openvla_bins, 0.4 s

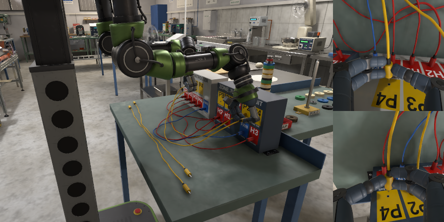R 278 39 826, 10 83 55, -46 -45 76, 6, tips 0 -12 128, 12 11 130, -12 11 130. L 125 -101 1174, 22 93 29, -29 -22 93, 6, tips 0 12 128, 12 -11 130, -12 -11 131. Base. Camera 1280, -1 -93 -37

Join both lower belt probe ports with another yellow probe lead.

139 132 134 128 125 129 0 128 132 126 128 124 126 128 125 126 139 131 135 128 131 129 0 128 125 125 128 131 126 128 131 126 128 128 128
